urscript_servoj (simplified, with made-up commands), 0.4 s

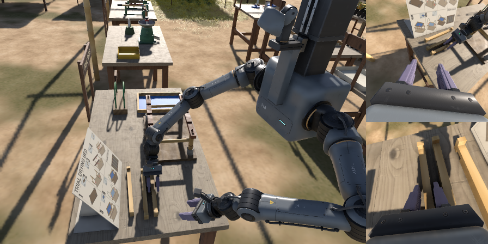R joints 58 25 -90 45 -38 27 -148, 599 -128 23, 13 67 -73, 98 -19 0, 34. L joints 76 62 -95 107 -28 -1 -100, 555 183 242, 44 -59 -67, -77 -64 6, 52. Torso joints 499. Base. Camera 839 727 1079, -33 -75 -58, -93 36 6
right: servoj([1.0149, 0.4284, -1.5704, 0.7839, -0.6650, 0.4728, -2.5869])
right: rq_move(163)
left: servoj([1.3223, 1.0826, -1.6564, 1.8656, -0.4914, -0.0119, -1.7500])
left: rq_move(114)
set_torso([0.499])
set_base([0.000, 0.000, 0.0000])

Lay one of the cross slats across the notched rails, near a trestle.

right: servoj([1.0151, 0.4284, -1.5709, 0.7829, -0.6650, 0.4743, -2.5871])
right: rq_move(248)
